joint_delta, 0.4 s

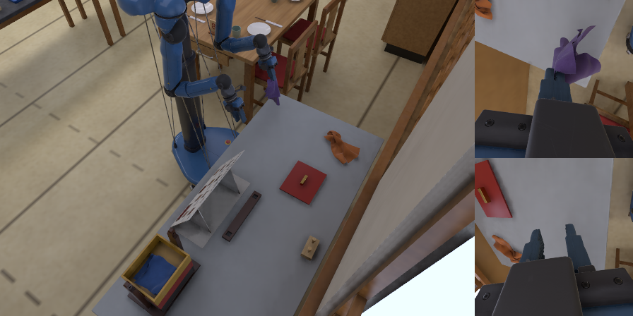R joints -12 -16 138 -6 -96 101, 398 -171 224, 44 -1 -90, -90 1 -44, 33. L joints -10 -17 141 -4 -98 -81, 388 179 234, 43 0 -90, -90 0 -43, 2. Torso joints 784. Base. Camera 1024 -1156 1531, -32 48 -82, 84 55 0

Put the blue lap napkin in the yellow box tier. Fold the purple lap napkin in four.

R501500499500500500500 L459541470480473614502
